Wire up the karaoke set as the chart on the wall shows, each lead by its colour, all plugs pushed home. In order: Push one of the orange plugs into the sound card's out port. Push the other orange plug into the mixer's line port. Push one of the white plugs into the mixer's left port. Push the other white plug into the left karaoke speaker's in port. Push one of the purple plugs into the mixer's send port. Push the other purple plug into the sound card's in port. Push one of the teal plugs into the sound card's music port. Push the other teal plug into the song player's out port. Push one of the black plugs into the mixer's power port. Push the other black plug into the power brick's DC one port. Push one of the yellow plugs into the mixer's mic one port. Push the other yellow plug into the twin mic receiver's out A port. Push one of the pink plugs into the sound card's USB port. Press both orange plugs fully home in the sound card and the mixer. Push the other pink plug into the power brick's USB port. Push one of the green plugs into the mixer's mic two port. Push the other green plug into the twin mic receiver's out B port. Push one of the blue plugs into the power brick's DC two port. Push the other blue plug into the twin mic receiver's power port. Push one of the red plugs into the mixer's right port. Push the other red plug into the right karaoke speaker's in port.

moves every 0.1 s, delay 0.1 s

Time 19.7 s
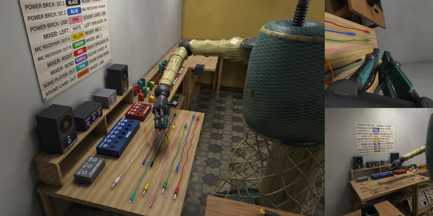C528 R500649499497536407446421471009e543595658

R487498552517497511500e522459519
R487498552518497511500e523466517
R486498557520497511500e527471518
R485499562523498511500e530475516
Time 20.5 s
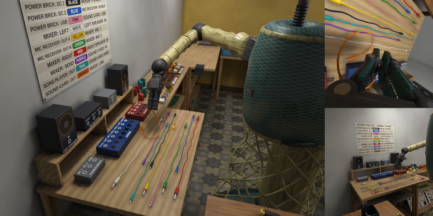C528 R488648547485580442475440424009e565571674

R482500560532502509500
R480500557533504509500
R477500552533506508500
R475502546531506507500e479493490
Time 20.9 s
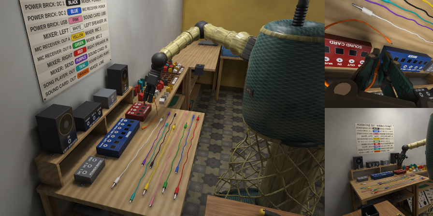C528 R481648569473593476479470407009e569568675

R472509536522504505500
R471517526513503503500
R478520515
R487518508502501501500
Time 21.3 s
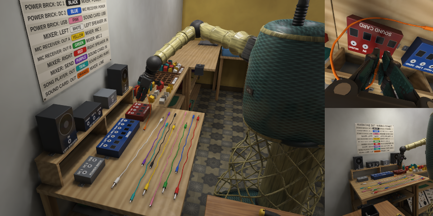C528 R469654585465593509474500403009e561566671

R494510504
hold
hold
hold
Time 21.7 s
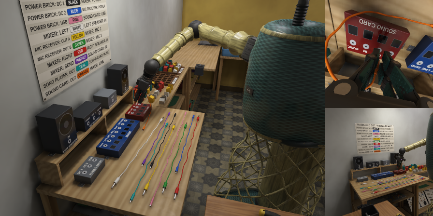C528 R466658586464593510474500403009e558567670

hold
hold
hold
hold
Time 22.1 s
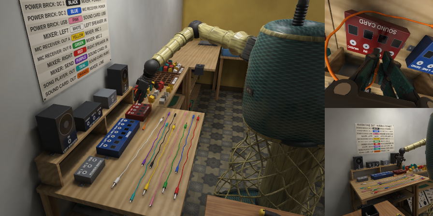C528 R466658586464593510474500403009e558567670

hold
hold
hold
R499504500
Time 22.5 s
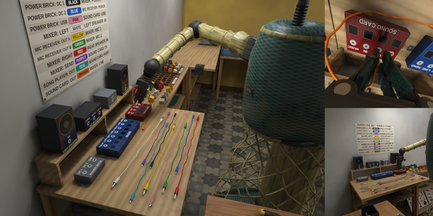C528 R466658586464593510474500403009e558567670

R497510501
R497514501
R498514500501500501500
R499512500
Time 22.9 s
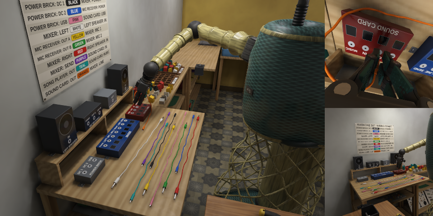C528 R465661587465593510474500404009e557567669

R500510500
R500508500
R500505499
R500503499
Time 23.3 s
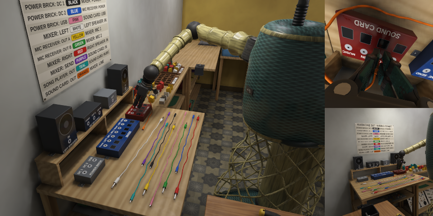C528 R465666587464593511474501404009e555568668

R501503499
R501503500
R500503500
hold
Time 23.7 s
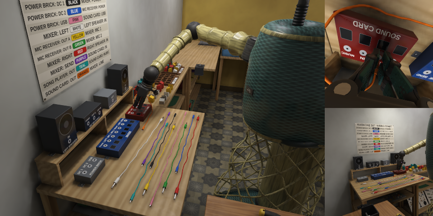C528 R465668587463592511474501404009e555568668

hold
R500504500
R500507500
R500508500
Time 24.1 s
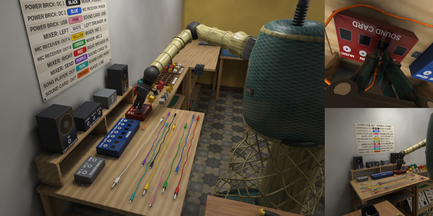C528 R465668587463592511474501403009e555568668

R500507499500500499500
R500509500e499505500
R500510500
R500512500
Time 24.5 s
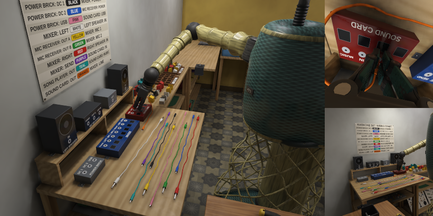C528 R465669587463592511474501404009e554569668

R500509500
R500510500
hold
hold
R500504500
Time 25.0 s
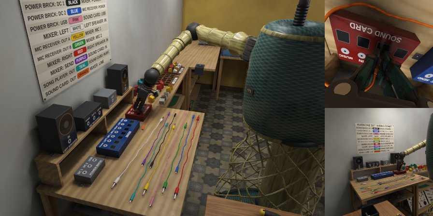C528 R465671587462592511474501404009e554570668

R500499500
R500498500
hold
R501498499
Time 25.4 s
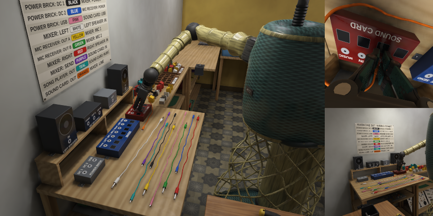C528 R465670587464593510474501403009e554570668

hold
R500499500
hold
hold
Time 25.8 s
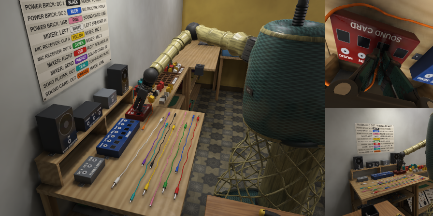C528 R465670587464593510474501403009e554570668

hold
R500500500500500500500
hold
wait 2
R500500500500500500511
